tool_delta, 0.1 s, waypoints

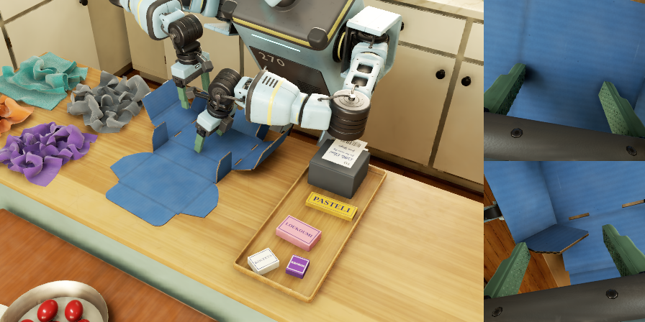R -143 912 1353, 7 100 -1, -61 3 -79, 83. L -101 970 1226, -25 95 19, 61 0 80, 84. Base. Camera 987, -1 65 76, 100 1 0

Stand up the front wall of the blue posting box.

R499546500497496500498 L497504511499498500502 B500499500
